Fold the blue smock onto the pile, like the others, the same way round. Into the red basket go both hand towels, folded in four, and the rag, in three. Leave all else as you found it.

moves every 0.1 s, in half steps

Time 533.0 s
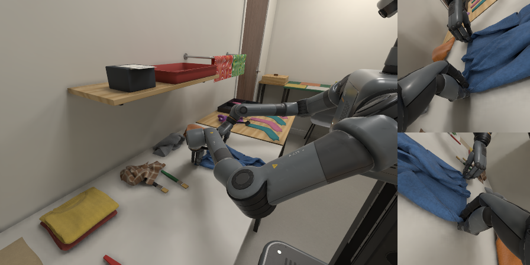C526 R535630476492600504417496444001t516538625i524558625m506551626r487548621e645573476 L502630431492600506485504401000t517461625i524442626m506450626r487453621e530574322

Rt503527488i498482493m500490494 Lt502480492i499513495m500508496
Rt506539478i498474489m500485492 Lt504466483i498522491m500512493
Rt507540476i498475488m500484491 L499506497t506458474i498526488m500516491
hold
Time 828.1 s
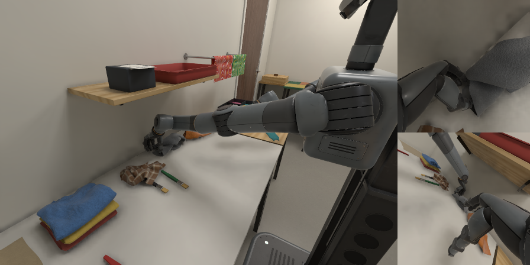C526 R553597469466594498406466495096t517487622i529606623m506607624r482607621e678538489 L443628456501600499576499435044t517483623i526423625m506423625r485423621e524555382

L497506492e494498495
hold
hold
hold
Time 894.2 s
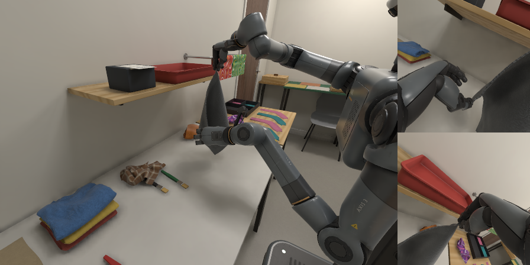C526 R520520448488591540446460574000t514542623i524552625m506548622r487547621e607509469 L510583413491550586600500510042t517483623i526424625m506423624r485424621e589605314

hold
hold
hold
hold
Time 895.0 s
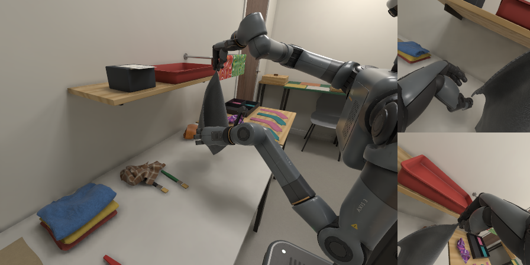C526 R520520448488591540446460574000t514542623i524552625m506548622r487547621e607509469 L510583413491550586600500510042t517483623i526424625m506423624r485424621e589605314

hold
hold
hold
hold
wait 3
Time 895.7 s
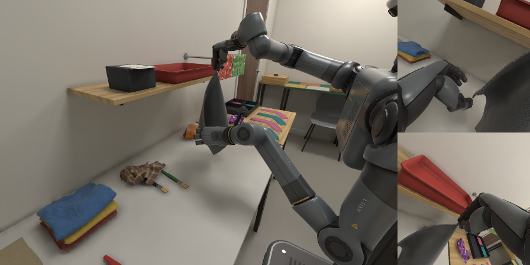C526 R520520448488591540446460574000t514542623i524552625m506548622r487547621e607509469 L510583413491550586600500510042t517483623i526424625m506423624r485424621e589605314

hold
hold
hold
hold
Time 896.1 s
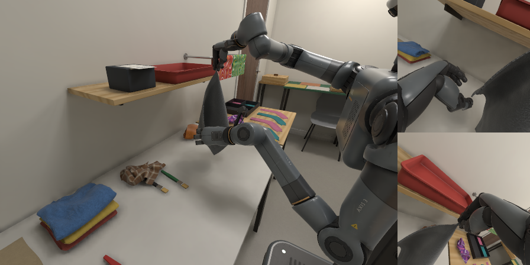C526 R520520448488591540446460574000t514542623i524552625m506548622r487547621e607509469 L510583413491550586600500510042t517483623i526424625m506423624r485424621e589605314

hold
hold
hold
hold
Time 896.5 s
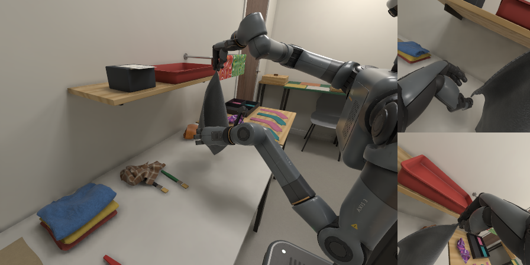C526 R520520448488591540446460574000t514542623i524552625m506548622r487547621e607509469 L510583413491550586600500510042t517483623i526424625m506423624r485424621e589605314

hold
hold
hold
hold
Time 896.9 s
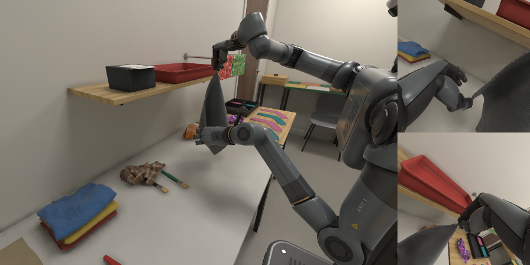C526 R520520448488591540446460574000t514542623i524552625m506548622r487547621e607509469 L510583413491550586600500510042t517483623i526424625m506423624r485424621e589605314

hold
hold
hold
hold
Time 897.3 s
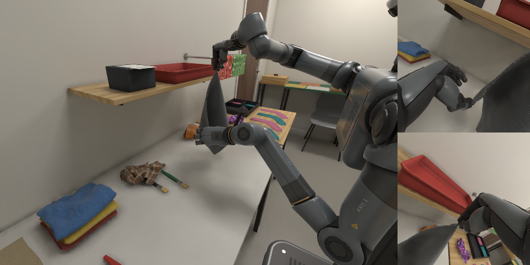C526 R520520448488591540446460574000t514542623i524552625m506548622r487547621e607509469 L510583413491550586600500510042t517483623i526424625m506423624r485424621e589605314

hold
hold
hold
hold
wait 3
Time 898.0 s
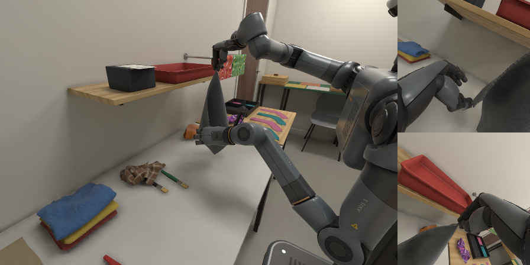C526 R520520448488591540446460574000t514542623i524552625m506548622r487547621e607509469 L510583413491550586600500510042t517483623i526424625m506423624r485424621e589605314

hold
hold
hold
hold
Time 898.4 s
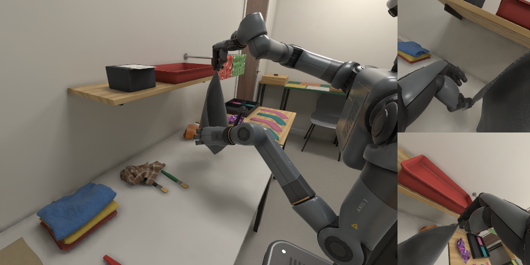C526 R520520448488591540446460574000t514542623i524552625m506548622r487547621e607509469 L510583413491550586600500510042t517483623i526424625m506423624r485424621e589605314

hold
hold
hold
hold
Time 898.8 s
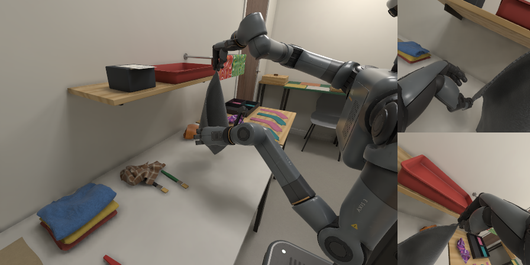C526 R520520448488591540446460574000t514542623i524552625m506548622r487547621e607509469 L510583413491550586600500510042t517483623i526424625m506423624r485424621e589605314

hold
hold
hold
hold
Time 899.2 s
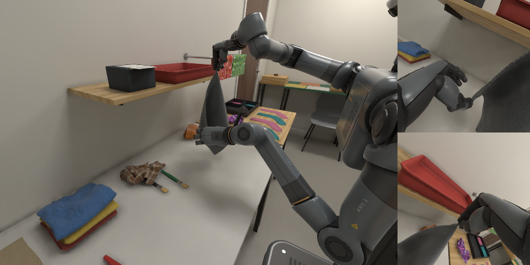C526 R520520448488591540446460574000t514542623i524552625m506548622r487547621e607509469 L510583413491550586600500510042t517483623i526424625m506423624r485424621e589605314

hold
hold
hold
hold
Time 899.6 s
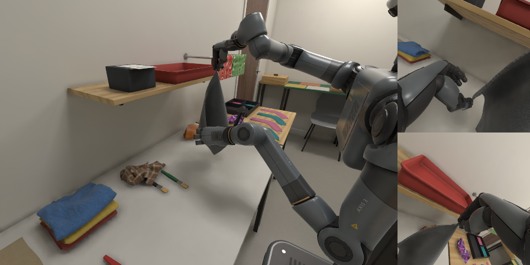C526 R520520448488591540446460574000t514542623i524552625m506548622r487547621e607509469 L510583413491550586600500510042t517483623i526424625m506423624r485424621e589605314

hold
hold
hold
hold
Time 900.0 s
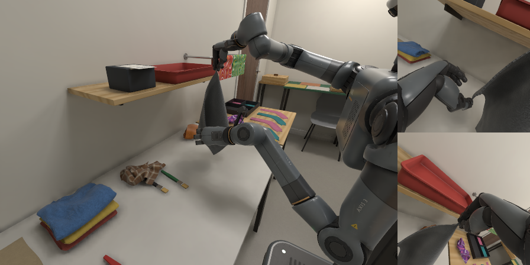C526 R520520448488591540446460574000t514542623i524552625m506548622r487547621e607509469 L510583413491550586600500510042t517483623i526424625m506423624r485424621e589605314

hold
hold
hold
hold
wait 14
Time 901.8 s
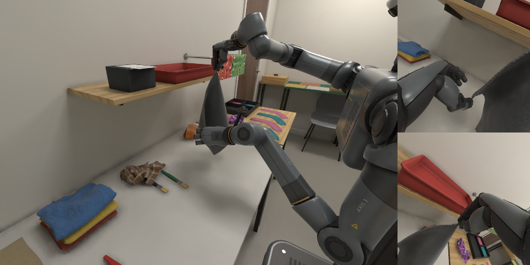C526 R520520448488591540446460574000t514542623i524552625m506548622r487547621e607509469 L510583413491550586600500510042t517483623i526424625m506423624r485424621e589605314

hold
hold
hold
hold
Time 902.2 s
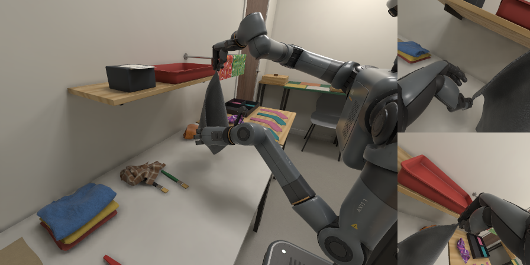C526 R520520448488591540446460574000t514542623i524552625m506548622r487547621e607509469 L510583413491550586600500510042t517483623i526424625m506423624r485424621e589605314

hold
hold
hold
hold
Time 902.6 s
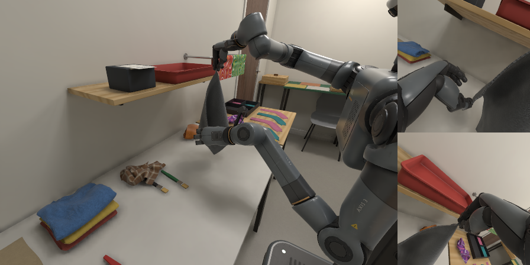C526 R520520448488591540446460574000t514542623i524552625m506548622r487547621e607509469 L510583413491550586600500510042t517483623i526424625m506423624r485424621e589605314

hold
hold
hold
hold
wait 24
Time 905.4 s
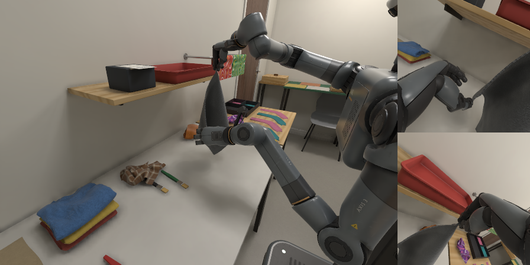C526 R520520448488591540446460574000t514542623i524552625m506548622r487547621e607509469 L510583413491550586600500510042t517483623i526424625m506423624r485424621e589605314

hold
hold
hold
hold
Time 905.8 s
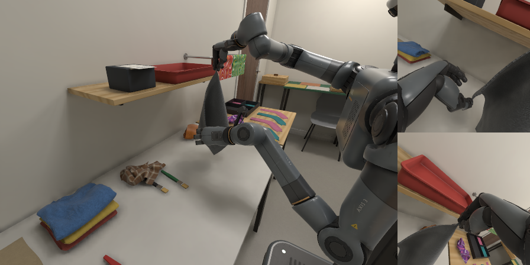C526 R520520448488591540446460574000t514542623i524552625m506548622r487547621e607509469 L510583413491550586600500510042t517483623i526424625m506423624r485424621e589605314

hold
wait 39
L504502504503494499500e504500502
L508504511503488499500e508502506
R502500501 L514508518502482501500e512502512
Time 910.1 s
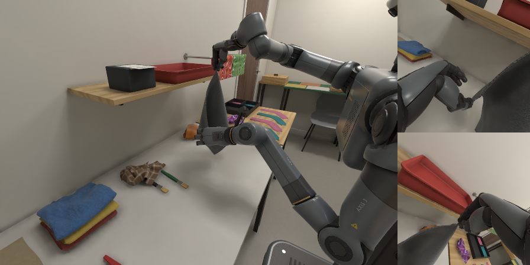C526 R520520448488591540446460574000t514542623i524552625m506548622r487547621e607509469 L511583414488549586599500514042t517483623i526424625m506423624r485424621e590605314

L516512526504480502500e510502516
L515514528504482502500e499500511
L511514528502488501500e484498505
L500514527e470496498
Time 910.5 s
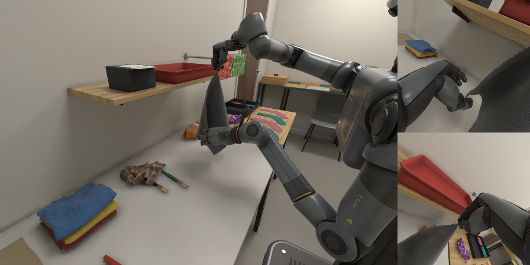C526 R520520448488591540446460574000t514542623i524552625m506548622r487547621e607509469 L514586419477548585596500527042t517483623i526424625m506423624r485424621e590605317

L494516526e460494496
L490514524e459492498
L490514524500500500500e471494504
L492510521e484496510
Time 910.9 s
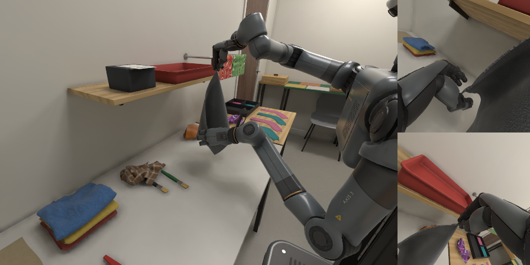C526 R520520448488591540446460574000t514542623i524552625m506548622r487547621e607509469 L512589425476547585596500527042t517483623i526424625m506423624r485424621e582604317

L495508515
L496504507
hold
hold
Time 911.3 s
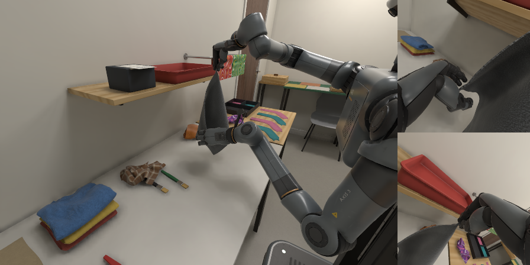C526 R520520448488591540446460574000t514542623i524552625m506548622r487547621e607509469 L511590427476547585596500527042t517483623i526424625m506423624r485424621e581603318

hold
hold
hold
L502498501
hold
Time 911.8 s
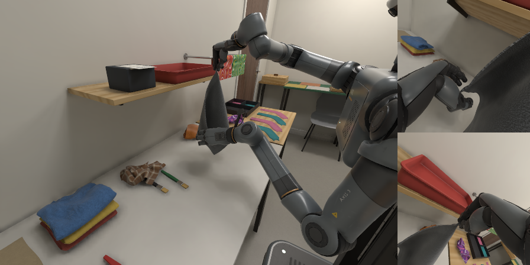C526 R520520448488591540446460574000t514542623i524552625m506548622r487547621e607509469 L511590427476547585596500527042t517483623i526424625m506423624r485424621e581603318

hold
hold
Lr500501500
Lt500496500i500504500m500504500r500505500
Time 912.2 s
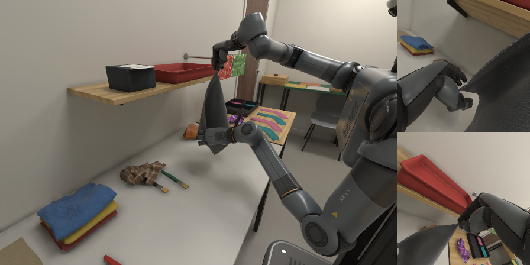C526 R520520448488591540446460574000t514542623i524552625m506548622r487547621e607509469 L511590427476547585596500527042t517482623i526424625m506423624r485424621e581603319

hold
Li500504500m500504500r500506500
Lt500497500i500504500m500504500r501506500
Lt500497500i500504500m500504500r501506500
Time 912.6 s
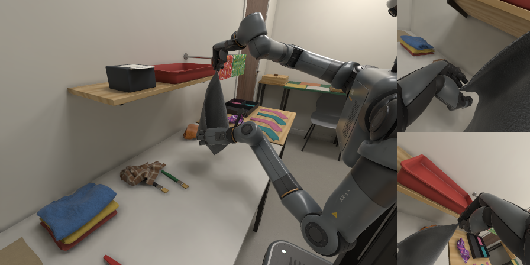C526 R520520448488591540446460574000t514542623i524552625m506548622r487547621e607509469 L511590427476547585596500527033t517478623i526429625m506429624r486432621e581603319

Lt500497500i500504500m500504500r501506500
Lt500497500i500504500m500504500r501506500
Lt500497500i500504500m500504500r501506500
Lt500497500i500504500m500504500r501506500
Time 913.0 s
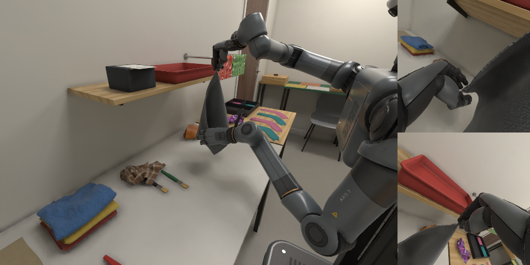C526 R520520448488591540446460574000t514542623i524552625m506548622r487547621e607509469 L511590427476547585596500527024t517475623i525434625m506434624r486439621e581603319

Lt500496500i500504500m500504500r501506500
Lt500496500i500504500m500504500r501506500
Lt500496500i500504500m500504500r501506499
Lt500496500i500505500m500504500r500505499
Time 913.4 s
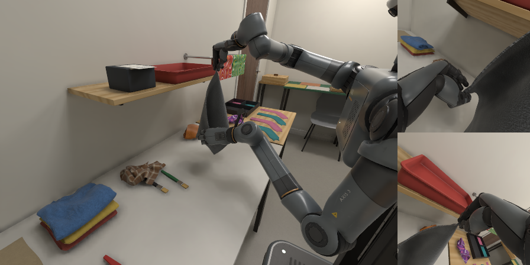C526 R520520448488591540446460574000t514542623i524552625m506548622r487547621e607509469 L511590427476547585596500527015t517470623i525439625m506439624r487447621e581603319

Lt500496500i500505500m500504500r500505500
Lt500496500i500505500m500504500r500505500
Lt500496500i500505500m500504500
Lt500496500i500505500m500505500
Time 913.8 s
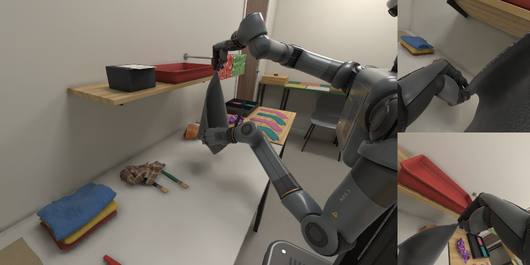C526 R520520448488591540446460574000t514542623i524552625m506548622r487547621e607509469 L511590427476547585596500527005t517466623i524445625m506444624r487452621e581603319

Lt500496500i499505500m500505500
Lt500496500i499506499m500505500
Lt500495500i499506499m500505500
Lt500494500m500505500
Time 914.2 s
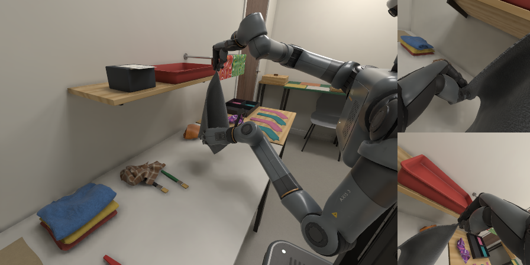C526 R520520448488591540446460574000t514542623i524552625m506548622r487547621e607509469 L511590427476547585596500527001t517465624i524448625m506448625r487452621e581603319

Lt501488496i499508497m500503498
Lt503471488i499518492m500508495
Lt506458478i498526487m500513493
Lt506457476i498528486m500514493
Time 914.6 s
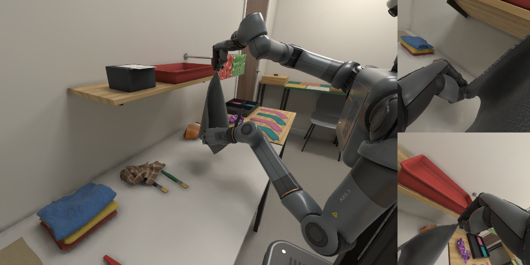C526 R520520448488591540446460574000t514542623i524552625m506548622r487547621e607509469 L511590427476547585596500527000t517463624i524448625m506450625r487452621e581603319

hold
hold
Lt506457475i498528485
hold
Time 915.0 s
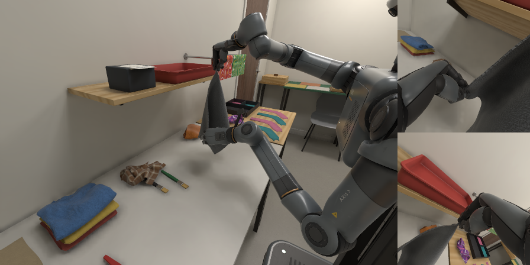C526 R520520448488591540446460574000t514542623i524552625m506548622r487547621e607509469 L511590427476547585596500527000t517463624i524448625m506450625r487452621e581603319

hold
hold
hold
hold
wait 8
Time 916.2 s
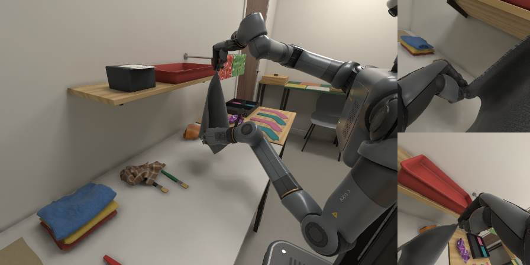C526 R520520448488591540446460574000t514542623i524552625m506548622r487547621e607509469 L511590427476547585596500527000t517462624i524448625m506450625r487452621e581603319

R504500504500498500500e510496507 L499500497496502503500
R512502508498494499500e520492514 L497500496493506505500
R518504513497492501500e531496524 L496496494489510508500
R522504518496490503500 L495494491486512511500
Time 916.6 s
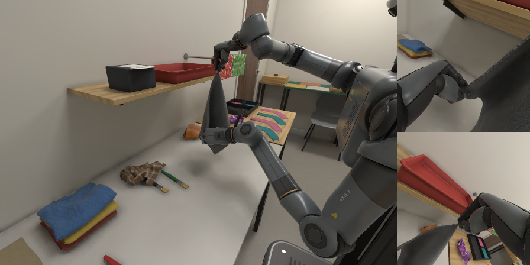C526 R522520450486591539444461573000t514542623i524552625m506548622r487547621e610508472 L510590426478551583597505523000t517462624i524448625m506450625r487452621e579603317

R524506519496488503500 L495494491483512512500
R524508519496486503500 L497494492483512512500
R522508518495486502500 L497492492483512512500t506458476
R523508516495488502500 L498490490484512510500
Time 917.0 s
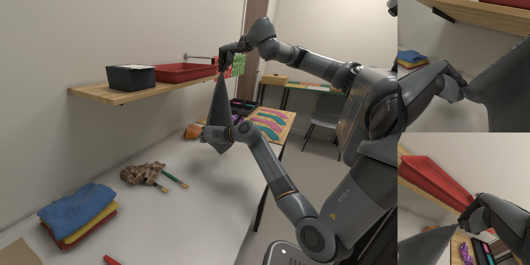C526 R527522454481592535437461568000t514542623i524552625m506548623r487547621e619511478 L510589424480559578598516513000t517462624i524448625m506450625r487452621e574600313

R523508516495488502500 L498488490484512510500
R523510516496488503500 L498488490485512513500
R523510516496488503500 L497486492485514513500e466482479
R523512516496488503500 L497488492483514512500e466480479
